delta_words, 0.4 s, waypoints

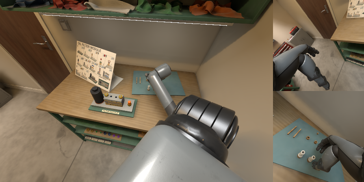R 148 540 563, -1 100 0, 18 0 98, 41, tips 17 18 123, 26 75 124, 6 76 124, -13 40 67. L -548 369 47, 0 100 0, 74 0 -67, 96, tips 17 13 122, 29 -106 123, 6 -107 125, -18 -107 121. Base. Head -48 48. Camera 623, 0 74 67, 100 0 0

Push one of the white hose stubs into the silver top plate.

R left 4 down 36 away 2 close 12t500507500i500493500m500492500r500500500 L right 0 B500500500
